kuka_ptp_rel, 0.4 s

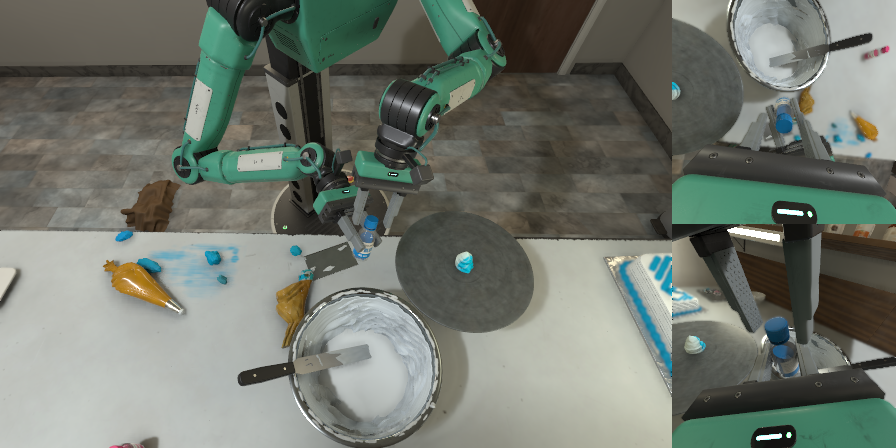R joints -12 32 -8 133 -28 -52 -149, 532 -354 252, 95 -25 -16, -18 -91 38, 33. L joints 68 -19 -67 70 57 -84 -138, 521 -332 298, 10 -41 -91, -63 -73 26, 50. Torso joints 746. Camera 758 -627 843, -42 36 -83, 68 73 -3

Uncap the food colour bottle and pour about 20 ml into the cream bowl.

R: GRIP(26.9)
L: PTP_REL {A1 0.08, A2 -0.10, A3 -0.15, A4 -0.10, A5 -0.03, A6 -0.21, A7 0.04}
L: GRIP(35.8)
